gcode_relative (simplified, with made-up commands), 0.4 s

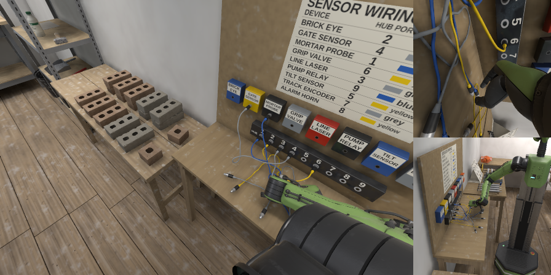R 136 -538 874, -70 -21 -68, 23 -97 6, 15, tips 15 26 124, 15 68 126, 6 43 74, -10 40 66. Base. Head -34 46. Camera 117 -46 1554, 58 -39 -72, -56 -83 0

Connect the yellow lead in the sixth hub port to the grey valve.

G91 G1 X-1.7 Y-13.2 Z-11.3 A0.0 B0.0 C0.0 S21.9
M100 (thumb) 0.0 -4.7 -0.3
M100 (index) -0.2 4.7 0.0
